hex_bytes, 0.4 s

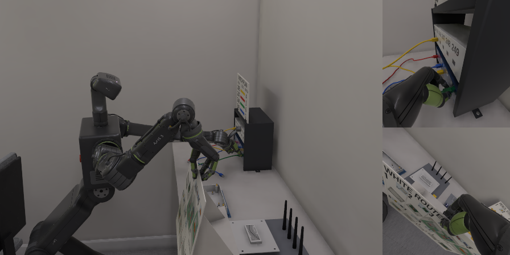R 16 531 1116, -27 96 -5, 94 27 20, 0, tips 15 36 124, 21 49 125, 4 48 124, -12 45 120, -28 48 109. L 255 823 1990, 60 80 10, 9 6 -99, 0, tips 15 -41 123, 15 -63 126, 7 -46 62, -10 -43 55, -22 -42 50. Base. Camera 905, -1 32 95, 100 2 0

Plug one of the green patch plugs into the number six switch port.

8007FC800800800800FFF8008008008008008008008008008008008008008008008117F6808800800800F0C7CE9998BB79D6048D18008008008008008008008008007FF7FF803
